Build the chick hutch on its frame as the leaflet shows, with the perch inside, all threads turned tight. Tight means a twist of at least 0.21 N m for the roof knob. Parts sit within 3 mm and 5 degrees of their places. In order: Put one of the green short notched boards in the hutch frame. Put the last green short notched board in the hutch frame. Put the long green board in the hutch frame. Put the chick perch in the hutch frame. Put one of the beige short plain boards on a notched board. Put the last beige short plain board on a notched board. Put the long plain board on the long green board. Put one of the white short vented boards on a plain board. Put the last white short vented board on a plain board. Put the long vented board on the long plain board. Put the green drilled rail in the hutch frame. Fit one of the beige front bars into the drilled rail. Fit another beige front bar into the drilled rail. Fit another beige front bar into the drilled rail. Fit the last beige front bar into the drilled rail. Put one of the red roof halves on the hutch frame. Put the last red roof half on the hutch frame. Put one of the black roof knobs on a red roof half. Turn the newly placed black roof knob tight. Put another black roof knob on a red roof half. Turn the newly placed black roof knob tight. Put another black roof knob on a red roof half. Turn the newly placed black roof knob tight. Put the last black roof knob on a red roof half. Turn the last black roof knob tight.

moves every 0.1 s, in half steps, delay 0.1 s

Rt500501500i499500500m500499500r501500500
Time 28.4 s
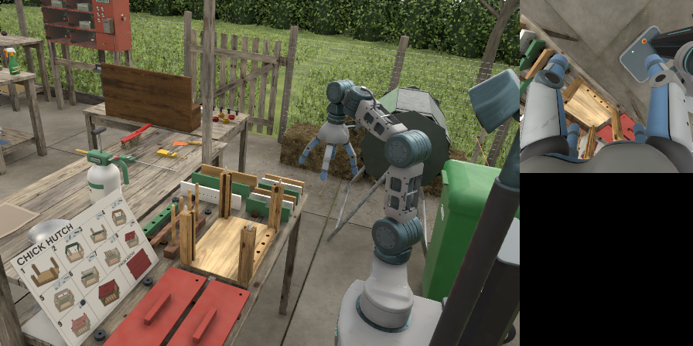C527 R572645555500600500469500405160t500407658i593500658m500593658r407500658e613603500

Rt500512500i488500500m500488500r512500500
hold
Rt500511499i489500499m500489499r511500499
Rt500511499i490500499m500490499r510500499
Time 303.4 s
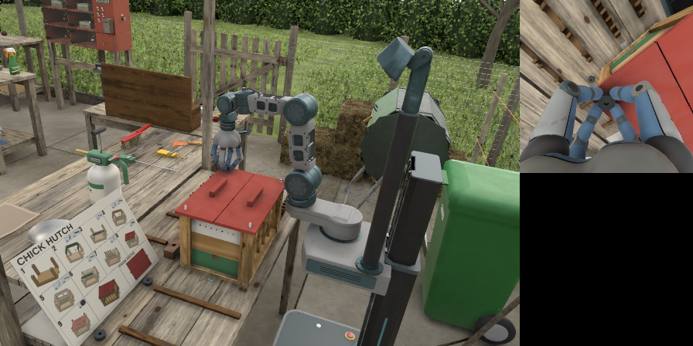C527 R480676601500600500473500404024t500479656i521500656m500521656r479500657e543601568

R500496500500582500500
R500498500502596499500t500517491i472500483m500473484r528500482
R502498499502600499500t500519489i468500480m500470481r532500479
R502498499500600500500t500522488i465500477m500467478r535500476
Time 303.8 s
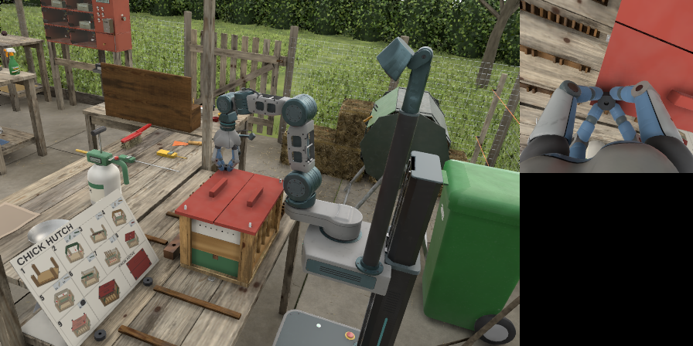C527 R480676601500600500422500438023t500479656i521500656m500521656r479500656e542601565

R500498500500602500500
R500496500500602500500i466500477
R500496500500600500500
R500498500500600500500
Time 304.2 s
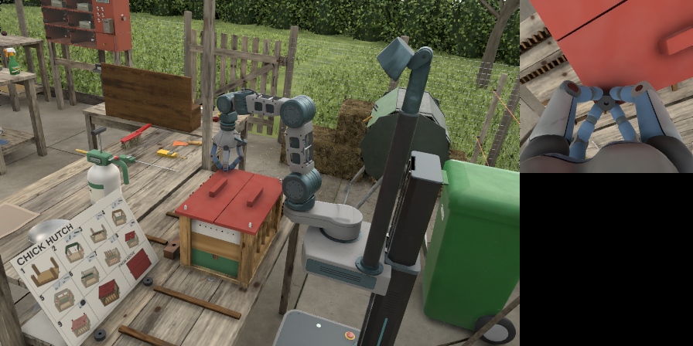C527 R480676601500600500400500509023t500479655i521500656m500521656r479500656e541602563

R500498500500600500500
R500498500500600500500
R499498498500602500500
R499498498500602500500
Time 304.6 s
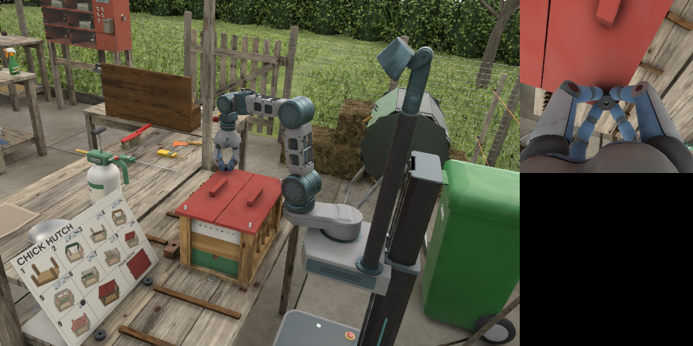C527 R480676601500600500434500575023t500479655i521500656m500521656r479500656e539602560

R500498500500600500500
R500498500500586500500
R500498500500562500500
R500496500500544500500
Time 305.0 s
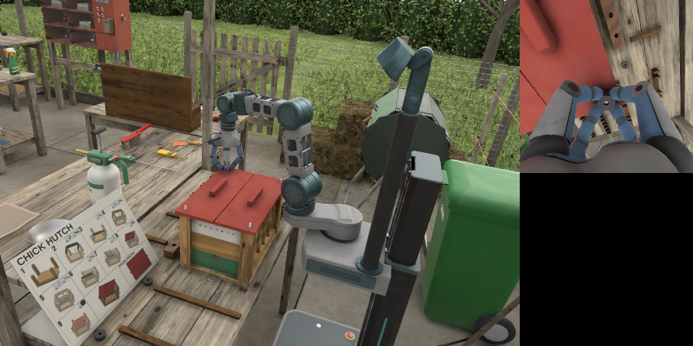C527 R480676601500600500496500600023t500479655i521500656m500521656r479500656e538602558

R500496500500538500500t500519490i469500480m500470481r532500479
R500498500500538500500t500514493i476500486m500477487r525500485
R500498500500538500500
R500496500500538500500
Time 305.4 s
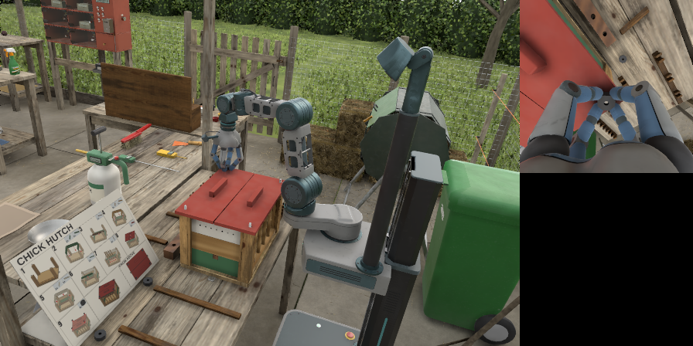C527 R480676601500600500525500597023t500479656i521500656m500521656r479500657e537602557

R499498498500536500500t500517491i472500483m500473484r529500482
R499498498500536500500t500519490i469500480m500470481r532500479
R500496500500538500500t500521488i466500477m500467478r535500476
R500496500500538500500
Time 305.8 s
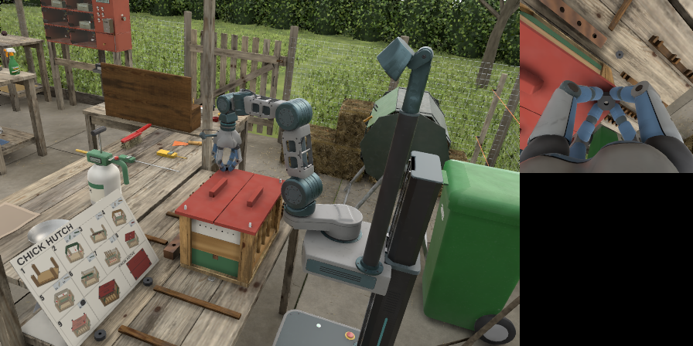C527 R480676601500600500551500586023t500479655i521500656m500521656r479500656e537603557

R500498500500538500500
R500496500500534500500
R500496500500524500500
R500496500500516500500
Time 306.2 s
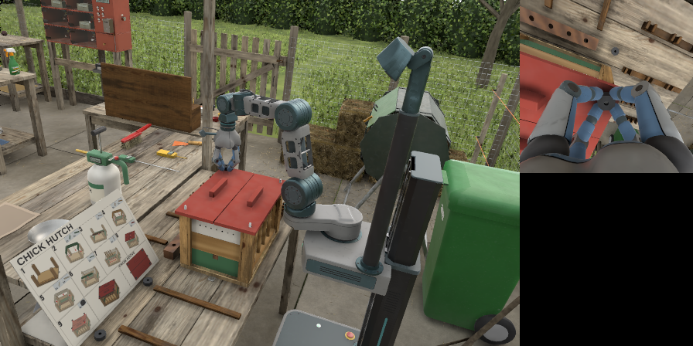C527 R480676601500600500571500571023t500479655i521500656m500521656r479500656e536603556

R500500500500498500500
R500500500500492500500
hold
hold
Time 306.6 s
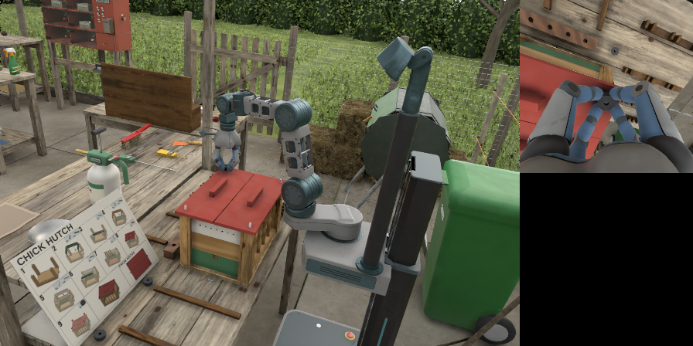C527 R480676601500600500570500571025t500478656i522500656m500522656r478500657e536603556

hold
Rt500515492i475499485m500476486r526499484
Rt500504498i492500497m500493497r508500497
R500500500500500500500t500499500i501500500m500501500r499500500
Rt500497500i503500500m500503500r497500500
R500500500t500495500i506500500m500505500r494500500
Rt500490501i510500500m500509500r490500500
Rt500493502m500509501
Rt500496501i505500501m500506501
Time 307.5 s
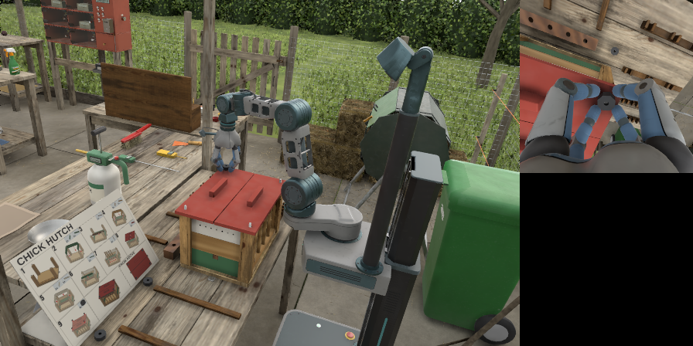C527 R480676601500600500570500571040t500470656i530500657m500529656r470500657e536603556

R500488500
R499466498t500499500
R489456481500488500500
R475462454500466500500
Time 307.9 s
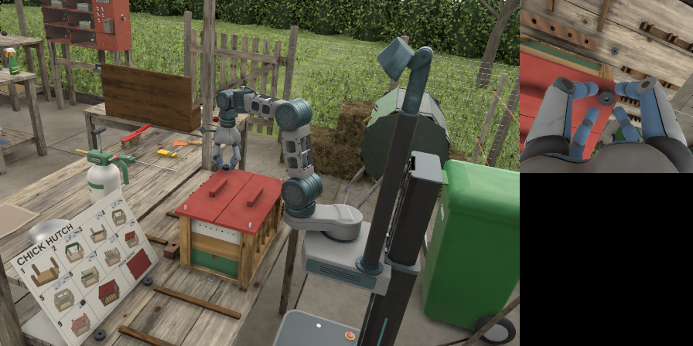C527 R480671600500600500570500572046t500468657i533500658m500533657r467500657e537603556

R460474426501448502500
R448484407501444502500
R443492396501444502500
R440498395501442502500
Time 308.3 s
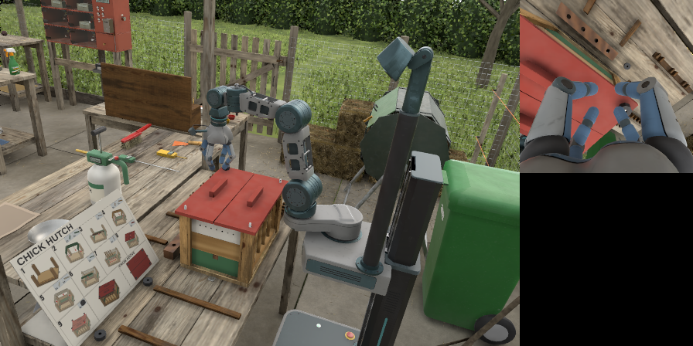C527 R470666583499600501539499592046t500467657i533500658m500533657r467500657e536602551

R442500394500440504500
R442500394501440506500
R440500395502438505500
R440500393503438507500
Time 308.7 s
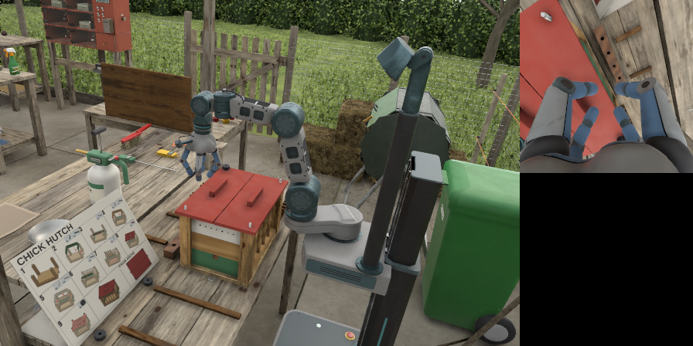C527 R458666560496600501494499600046t500467657i533500658m500533657r467500657e531604545

R441500393502438510500
R443500396502438510500
R443502396504438509500
R441508397506438508500
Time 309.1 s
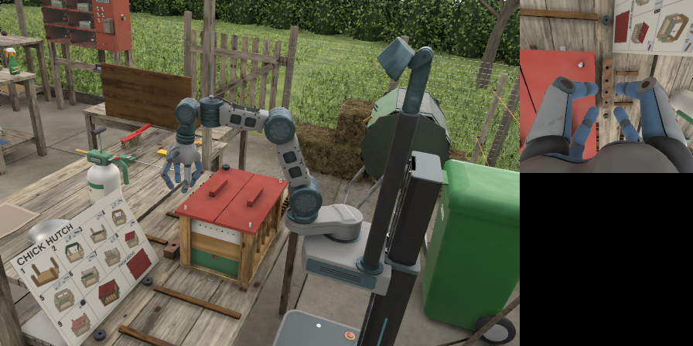C527 R445666537490599500449494586046t500467657i533500658m500533657r467500657e524606537

R445520402505436506500
R450536413504436505500
R457558427505436502500
R463580437506436499500
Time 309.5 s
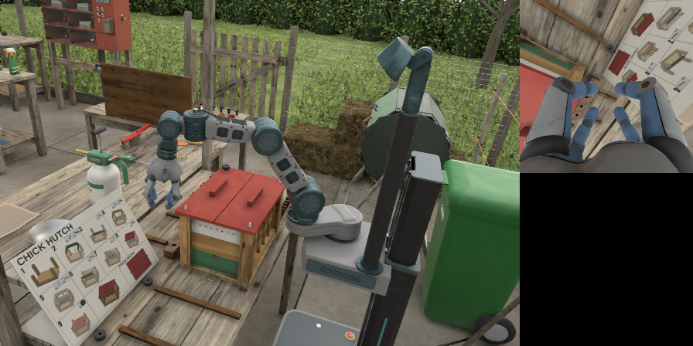C527 R433672517487599499415489552046t500467657i533500658m500533657r467500657e514613529

R469598446506436499500
R473606455506438499500
R476606460504440500500
R477604464504442500500
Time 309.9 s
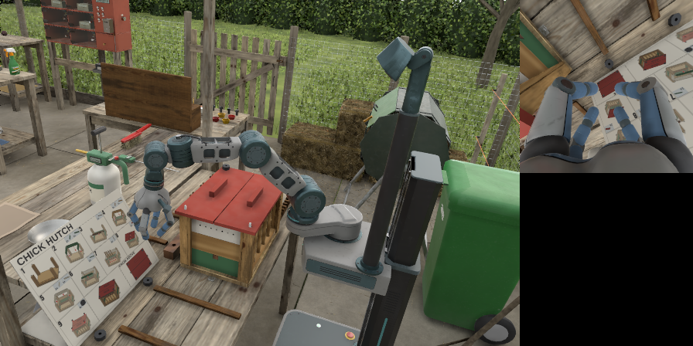C527 R427693505489599498401489506046t500467657i533500658m500533657r467500657e505622523

R483586471504452498500
R487560480503466497500
R492534488501482497500
R497514497500494500500
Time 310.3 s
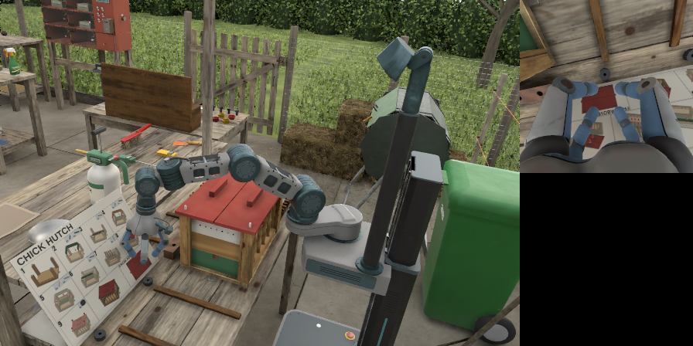C527 R423710499492600498404492474046t500467657i533500658m500533657r467500657e498632520

hold
hold
hold
hold
R507518497501500497500
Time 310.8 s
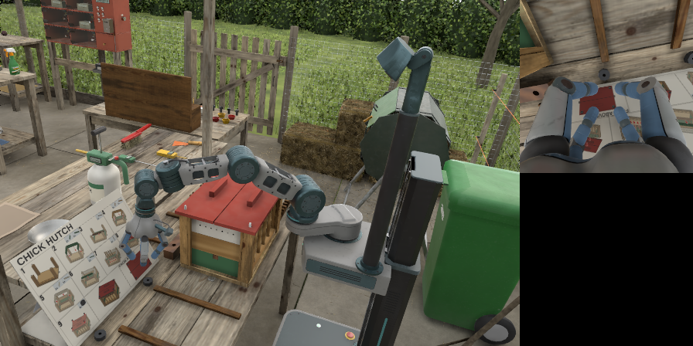C527 R423710498492600497404491473046t500467657i533500658m500533657r467500657e497634520

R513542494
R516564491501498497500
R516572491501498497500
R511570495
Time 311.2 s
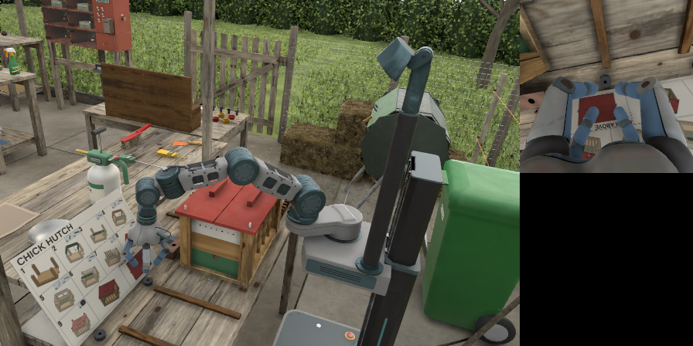C527 R425719497493600498404493473046t500467657i533500658m500533657r467500657e496635519

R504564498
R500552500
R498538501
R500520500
